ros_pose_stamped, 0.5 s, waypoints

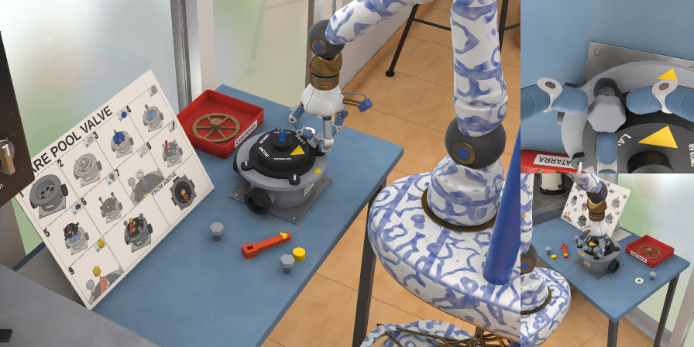R 380 0 125, 0 0 -100, 35 94 0, 34, tips 0 -25 133, 22 13 133, -22 12 132. Base. Camera -188 1262 1195, 38 -66 -64, -87 -49 0
pose: {position: {x: 0.3803, y: 0.0004, z: 0.1247}, orientation: {x: 0.179, y: 0.984, z: 0.001, w: 0.000}}
gripper: {position: 0.0342}
thumb: {thumb_x: 0.0000, thumb_y: -0.0251, thumb_z: 0.1328}
index: {index_x: 0.0218, index_y: 0.0125, index_z: 0.1330}
middle: {middle_x: -0.0216, middle_y: 0.0125, middle_z: 0.1321}
base: {forward: 0.0000, left: 0.0000, turn_left: 0.000}

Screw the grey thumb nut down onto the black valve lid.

pose: {position: {x: 0.3805, y: 0.0001, z: 0.1245}, orientation: {x: -0.387, y: 0.922, z: 0.001, w: -0.001}}
gripper: {position: 0.0325}
thumb: {thumb_x: 0.0000, thumb_y: -0.0236, thumb_z: 0.1328}
index: {index_x: 0.0202, index_y: 0.0115, index_z: 0.1330}
middle: {middle_x: -0.0207, middle_y: 0.0120, middle_z: 0.1326}
base: {forward: 0.0000, left: -0.0001, turn_left: 0.000}
